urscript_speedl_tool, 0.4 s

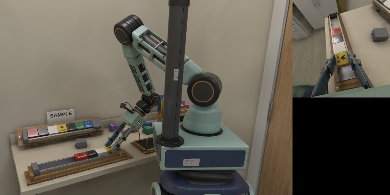R -137 466 993, -60 70 -38, -54 0 84, 41. Base. Camera 1349, 1 23 97, 100 -4 0

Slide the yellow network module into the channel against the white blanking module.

speedl(in_tool([0.031, 0.001, 0.028, 0.00, 0.00, 0.00]), a=5)
rq_move(196)
set_base([0.000, 0.000, 0.000])
